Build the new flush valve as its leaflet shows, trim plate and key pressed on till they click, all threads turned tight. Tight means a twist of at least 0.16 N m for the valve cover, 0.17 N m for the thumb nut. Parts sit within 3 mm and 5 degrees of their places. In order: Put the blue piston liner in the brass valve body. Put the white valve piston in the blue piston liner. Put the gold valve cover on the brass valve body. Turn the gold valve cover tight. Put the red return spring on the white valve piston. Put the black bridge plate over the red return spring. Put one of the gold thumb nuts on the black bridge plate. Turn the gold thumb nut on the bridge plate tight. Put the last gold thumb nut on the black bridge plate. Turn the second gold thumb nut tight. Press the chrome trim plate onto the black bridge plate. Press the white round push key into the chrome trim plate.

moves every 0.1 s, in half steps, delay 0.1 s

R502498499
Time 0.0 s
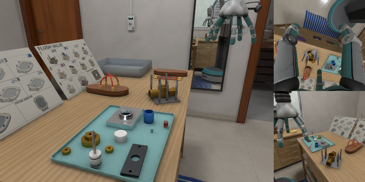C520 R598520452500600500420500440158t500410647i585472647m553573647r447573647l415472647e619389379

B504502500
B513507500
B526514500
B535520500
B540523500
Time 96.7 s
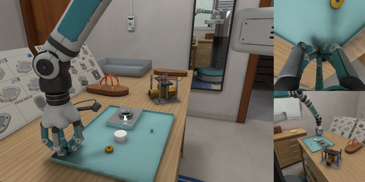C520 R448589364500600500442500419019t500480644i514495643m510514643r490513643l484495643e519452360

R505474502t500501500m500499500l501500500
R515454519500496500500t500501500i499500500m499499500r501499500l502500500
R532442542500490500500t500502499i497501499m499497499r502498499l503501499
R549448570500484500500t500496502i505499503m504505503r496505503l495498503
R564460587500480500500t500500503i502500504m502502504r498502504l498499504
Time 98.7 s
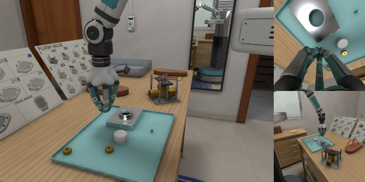C520 R472572398500600500471500404009t500486647i509497650m508511648r494509649l489496647e532428379

R464510435500450500500i518494497l484495500
R453514416500434500500
R445514404500426500500
R444516402500424500500
R449516413499432503500
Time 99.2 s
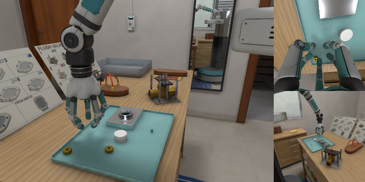C520 R460576378501600500525500403045t500469647i529490646m518525647r482525647l471490647e526434369

R461518428498444501500
R473518451498460501500
R485520472500476500500
R494514487501490502500
hold
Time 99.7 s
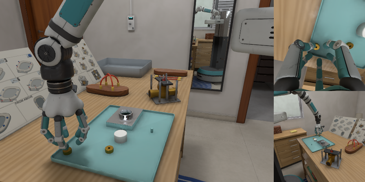C520 R451581364501600500561500421046t500469647i529490646m518525647r482525647l471490647e522444360

hold
hold
hold
R502498499
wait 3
R503504501t500501500i499500500m499499500r501499500
R503512501
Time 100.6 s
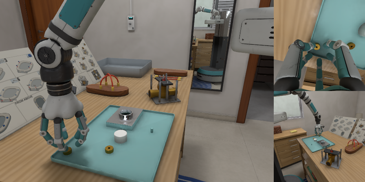C520 R451582363500600500561500421046t500469647i529490646m518525647r482525647l471490647e521445359

R503522501
R503528501
R503526501
R502518499
R502508499
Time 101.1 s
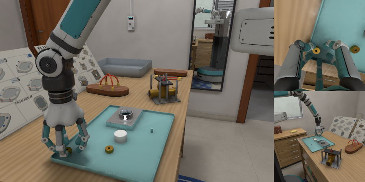C520 R451588364500600500561500421043t500470647i528490646m518524647r483524647l471490647e520450360

hold
R503500501
R502500499t500502500i499501500m499498500r501499500l502501500
R500500500t500502499m499498499r501498499l502501499
R498498501t500505498i494502498m495494497r504494497l507503497
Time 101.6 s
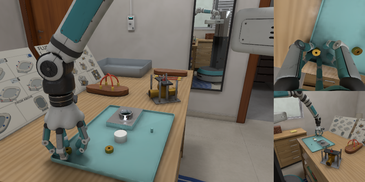C520 R451590364500600500561500421043t500470647i528490646m517524647r483524647l471491647e520451360

R496498502t500509496i488504495m492489494r508489494l513504494
R496496502r507491495l511503495
R496496502t500508497i488504495m493490495r507490495l512503495
R496498502t500496503i507498503m504505504r496505504l492497504
Rt500494503i506498504l493498504
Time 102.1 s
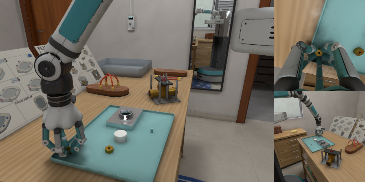C520 R449590364500600500561500421019t500480643i518494642m510513641r490514641l483495642e519452360

Rt500498501i500500501m501502502r498502502l499499501
Rt500502499i494502498m497496498r503497498l506502498
Rt500504499i492502497m495494497r505494497l508502497
Rt500505498i493502497m496495497r504495497l506502497
Rt500505498i493502497m496495497r503495498l506502497
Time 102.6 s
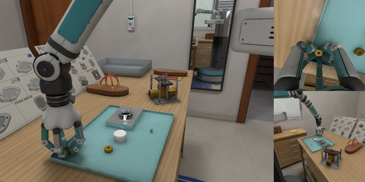C520 R449590364500600500561500421022t500479644i518495644m510514643r489515643l482494644e519453360

Rt500505498i492502496m496495497r503495498l508502497
Rt500506498i491502496m496494497r504494497l509502496
R503494501t500506497i491502495m496494496r505493496l510502495
R504484500i490502495m495493496
R505470502t500507497l511502495
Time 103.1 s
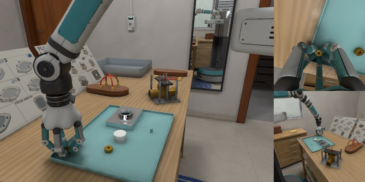C520 R449590364500600500561500421018t500480644i517495644m509512643r490513643l482495644e519453360

R515452518i489502495
R530444541498502501500i489502494m495493495r505493495l511503494
R549448570498506501500t500507496r506493495
R564460587500508500500t500508496m494492495r506492495l512503493
R571470597502508499500m494493495l512502493
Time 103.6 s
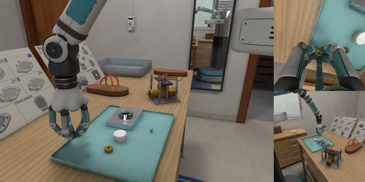C520 R454579373499600500559500420018t500480645i517495644m509512643r491513643l483495644e523440365

R572476599499508498500
R572478601499508498500
R571476602502508499500
R572476601502508499500
R572478601500508500500
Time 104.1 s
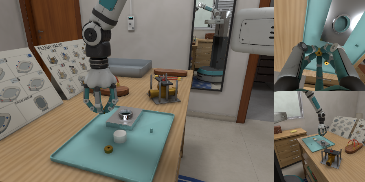C520 R473573399500600500553500415018t500480644i517495644m509512643r491513643l483495644e532429380

R572478601500508500500
R571476602502508499500
R572476599502508499500
R572476599500508500500
R572478601500508500500
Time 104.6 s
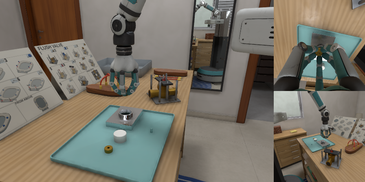C520 R491567427500600500547500412018t500480644i517495644m509512643r491513643l483495644e543422395

R571478602502508499500
R570478600502508499500
R572478599502508499500
R572476601500508500500
R572476601500508500500
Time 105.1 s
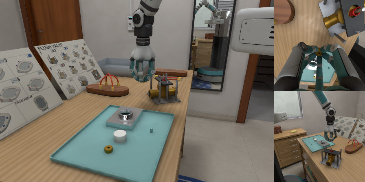C520 R509562454500600500540500408018t500480644i517495644m509512643r491513643l483495644e555420407

R572480599502508499500i488502494l512501494
R570484596502508499500
R560496585500508500500
R549510568500506500500
R531520539
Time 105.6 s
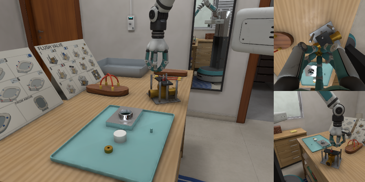C520 R527558479499600499533500406018t500480645i517495644m509512643r491513643l483495644e566423418

R515522518502502499500
R504514505
R502504499502500499500
hold
hold
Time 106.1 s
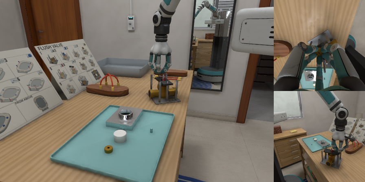C520 R531562485500600500531500405018t500480645i517495644m509512643r491513643l483495644e568427422

hold
hold
R502498499
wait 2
R501500497
R500504496i488501494m495493496l513501493
R501510497
R504514498
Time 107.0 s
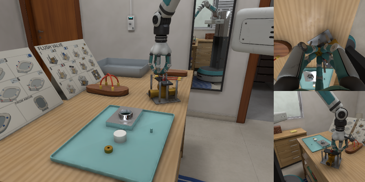C520 R531563485500600500532500405018t500480645i517495644m509512643r491513643l483494644e567428422

R504514498
R503516497
R503516497
hold
Rt500509495m495495497r505495497
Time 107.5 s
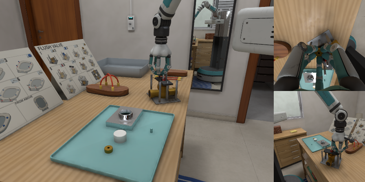C520 R531565485500600501532501405017t500480645i517494644m509511643r491512642l483494643e567429423

hold
R503512497
R503504497
R505496496
R503488497
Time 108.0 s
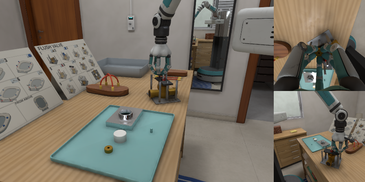C520 R531564485500600500532500405018t500480645i517494644m510512643r491513643l483494643e567429423

R503482497i487502493m494494495r505493496l512500494
hold
R504492498
hold
hold
hold
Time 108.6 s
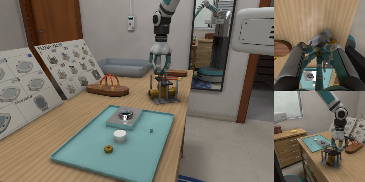C520 R531562485500600500532500405018t500480644i517495644m509512643r491513643l483494644e567427422

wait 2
R502500499
R502504499
R502510499
R502514499
R502516499
R504514498
